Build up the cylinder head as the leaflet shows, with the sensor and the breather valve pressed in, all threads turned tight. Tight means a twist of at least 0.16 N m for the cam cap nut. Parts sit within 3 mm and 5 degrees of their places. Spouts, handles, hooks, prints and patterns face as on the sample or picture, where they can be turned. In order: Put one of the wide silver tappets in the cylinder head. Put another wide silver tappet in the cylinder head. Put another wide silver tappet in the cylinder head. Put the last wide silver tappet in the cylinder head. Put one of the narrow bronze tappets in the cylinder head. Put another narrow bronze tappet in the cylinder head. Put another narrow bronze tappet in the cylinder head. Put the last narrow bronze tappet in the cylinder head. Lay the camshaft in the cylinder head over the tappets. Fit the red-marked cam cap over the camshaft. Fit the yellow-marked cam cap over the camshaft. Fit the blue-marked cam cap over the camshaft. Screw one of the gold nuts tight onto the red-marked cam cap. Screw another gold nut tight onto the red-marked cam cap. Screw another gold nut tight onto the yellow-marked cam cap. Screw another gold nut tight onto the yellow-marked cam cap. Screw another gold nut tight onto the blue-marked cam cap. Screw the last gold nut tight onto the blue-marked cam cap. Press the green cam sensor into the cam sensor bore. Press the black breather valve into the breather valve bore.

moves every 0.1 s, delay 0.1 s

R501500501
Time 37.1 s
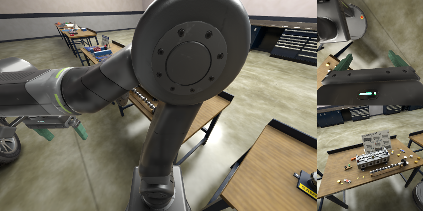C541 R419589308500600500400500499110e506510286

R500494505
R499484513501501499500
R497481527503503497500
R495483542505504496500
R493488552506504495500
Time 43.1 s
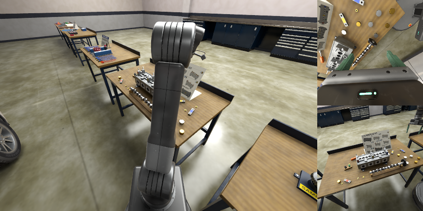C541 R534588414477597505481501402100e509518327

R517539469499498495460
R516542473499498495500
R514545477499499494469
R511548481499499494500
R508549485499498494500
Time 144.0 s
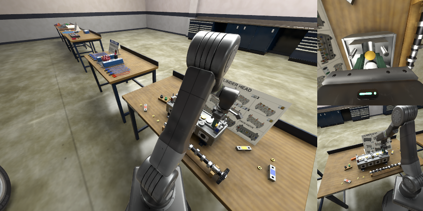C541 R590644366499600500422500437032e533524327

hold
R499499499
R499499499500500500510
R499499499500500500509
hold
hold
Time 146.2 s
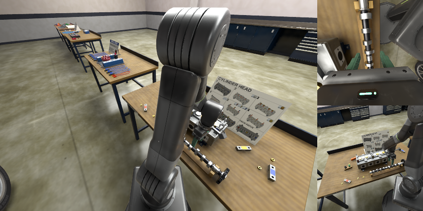C541 R552648334487599490423484438059e516514310

R499514498
hold
R499499500500500500500
hold
R500501500
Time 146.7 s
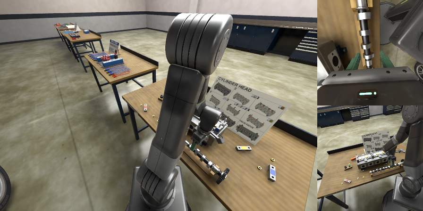C541 R551652333487599490423483438059e518515313

R500510501501500498500
R499520502502500497500
R499526501502500498500
R499527500
R499523500
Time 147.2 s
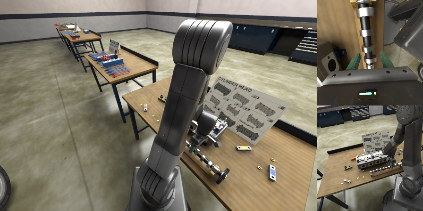C541 R552663334490599492423487438059e525519322

R499517500
R500509499
hold
hold
R499499500500500499460
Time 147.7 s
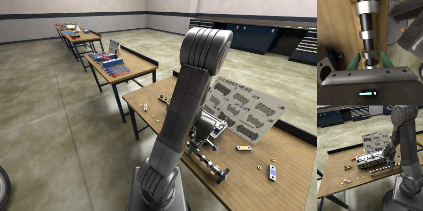C541 R552667334490599492423487438059e528522327

R499500500500500499460
R499500500500500500460
hold
hold
R499499500500500500460
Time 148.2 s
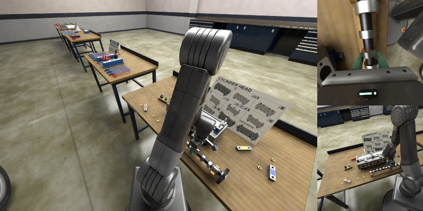C541 R552667334490599492423487438024e528522327

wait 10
R499495499
R499490499
R500486500
R500485500
R499484500
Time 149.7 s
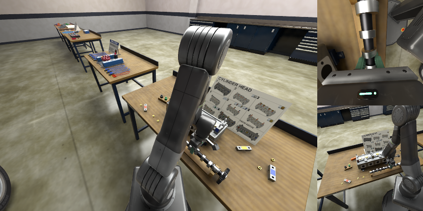C541 R551665334490599492423487438024e526520324

hold
hold
R500496499
R500494499
R499486499
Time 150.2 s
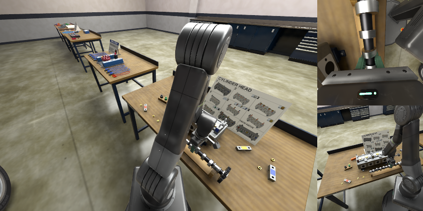C541 R551663334490599492423487438024e524519322

R499476500
R499464500
R500456499
R500451499
R500449500500501500500
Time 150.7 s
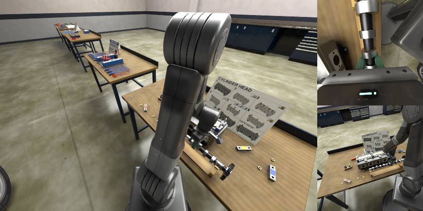C541 R551647334490599492422487438024e512512306

R499448502500505499500
R500450505500511499500
R500456515499522498500
R501463525498531497500
R502472532498535497500
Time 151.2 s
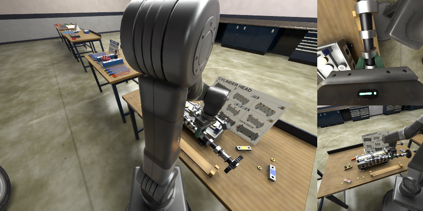C541 R552623338491599492408489462025e502510293

R502481534499535497500
R501487533499535496500
R501490531499535496500
R501492530499535497500
R501493530500535497500
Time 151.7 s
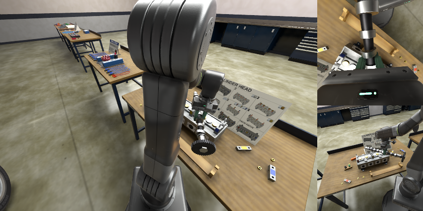C541 R553617356493600494406496533025e505511300

R501494529500534497500
R501494528500534497500
R501495527499535498500
R501495527500535498500
R501496528500534497500
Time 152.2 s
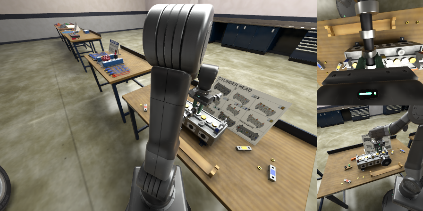C541 R554616372495600496452501588025e508513310

R501495528500534497500
R501495529500535498500
R501496529501535499500
R501498530501534498500
R501499532501534498500
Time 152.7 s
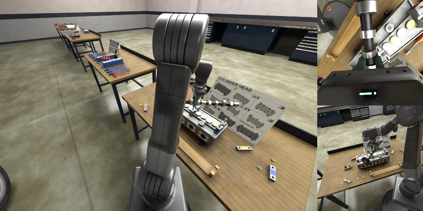C541 R555617388498600498522502598025e511516322

R500502536501535499500
R500506536501534499500
R501516528501527499500
R500523518501518499500
R499523508501508500500
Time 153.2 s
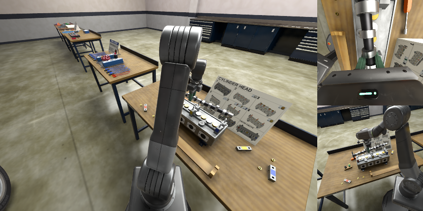C541 R556626406500600499576500565025e515524337

R499516501501501500500
R500506498
hold
hold
hold
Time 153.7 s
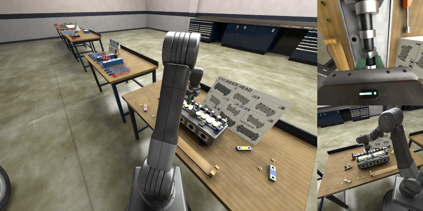C541 R557634408500600500578500563024e516526340

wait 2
R499495499501500500500
R499496499502500500500
R499497499
R499498499501501499500
R499499499
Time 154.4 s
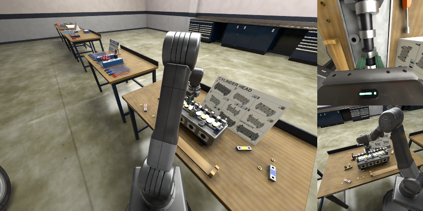C541 R557635408501600502578498562024e516526340

R498500499
R499500499
R499500499
R499499498
R499499498
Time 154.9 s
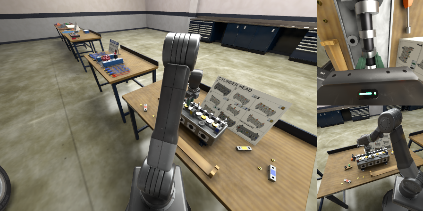C541 R556638408501600502578498562024e516527341

R499499499
R499499499
R499499499500500500500
R499500499
R499500499
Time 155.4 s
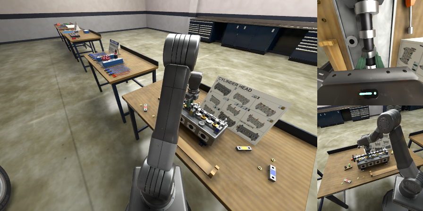C541 R557640408501600502578498562024e517527342

R499502499
R499503499
hold
hold
R499504499500500500515
R499500499500500500532
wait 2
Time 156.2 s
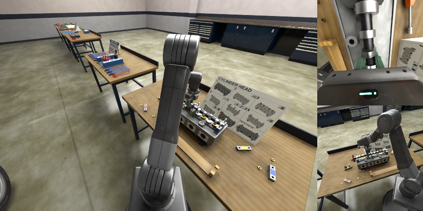C541 R557640408501600502578498562041e517527343

hold
hold
hold
R500487499
R499475499
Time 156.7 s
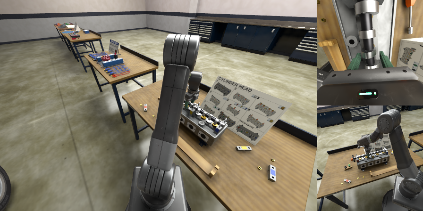C541 R557639408501600502578498562056e516527342

R494465499500499500500
R487461500500497500500
R472468502500494500500
R456480502499492500500
R448490503499490500500
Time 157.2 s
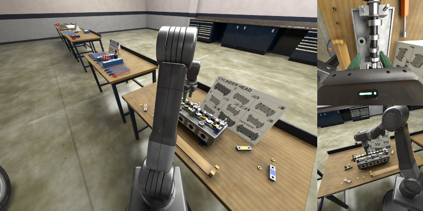C541 R545622409501600502573498569056e509521334

R447496504500488500500
R447501506500487500500
R448504507500487500540
R449508510500486501540
R451511513499485501540
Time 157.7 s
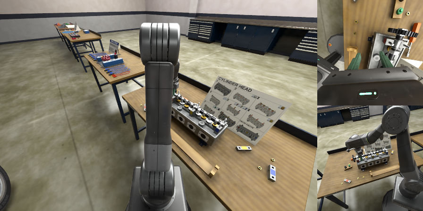C541 R516624414501600502553498584056e498520334

R453514517499485500540
R455517520500485500535
R457519522500485501500
R459522523500485501500
R461525524500486501500
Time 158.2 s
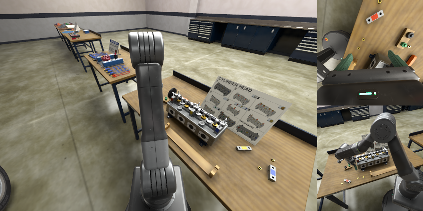C541 R492634426501600500527500596108e488528346

R464527524500486501500
R467531523500487500500
R470535521501488500500
R475540517501489501500
R481541512500491501500
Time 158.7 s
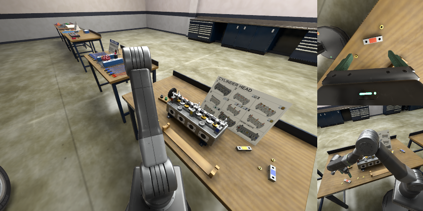C541 R474653438500600500503500600108e478542361

R489536507500494500500
R496527503501496500500
R499513500
hold
hold
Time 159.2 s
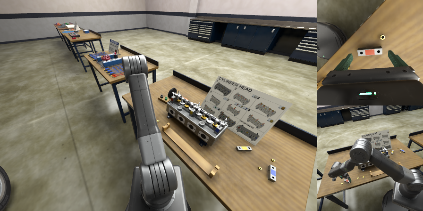C541 R471665440500600500496500600108e475549367

R501499499
hold
hold
R502499499
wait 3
R502510499
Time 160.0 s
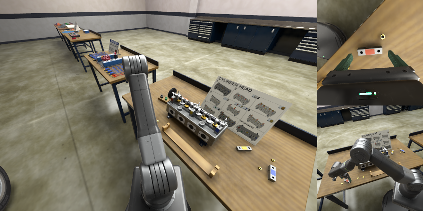C541 R471665440500600500496500600108e475549367

R502520499
R501522500
R501517499
R501509499
hold
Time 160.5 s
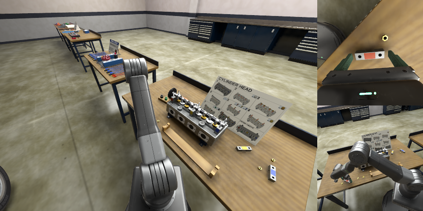C541 R472674440500600500496500600108e474554370

hold
R500499499500500500460
R500499499500500500460
R500499499500500500460
hold
R501499499500500500460
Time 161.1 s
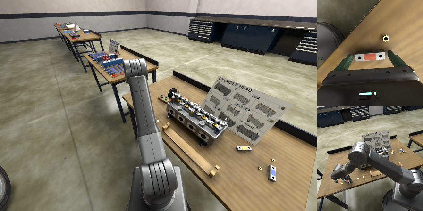C541 R471675440500600500496500600086e474554370

R501499499500500500460
R501499499500500501490
R500499499500500501490
R500499499500500500490
hold
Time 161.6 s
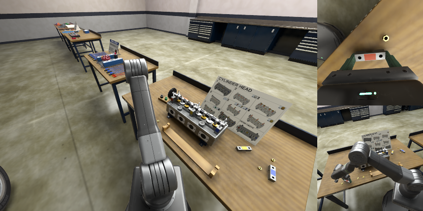C541 R471675440500600500496500600085e474554370

hold
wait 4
R501487499500501500500
R502472499500503500500
R504459499500507500500
R506452499500510500500
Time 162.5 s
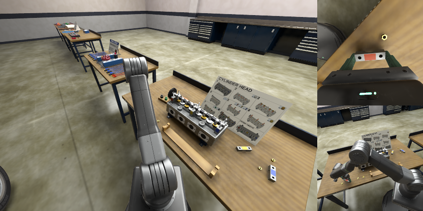C541 R472667440500600500500500600085e476549366

R510448499500512500500
R515448498500513500500
R520451498500515500500
R525455498500516500500
R532459497500516500500
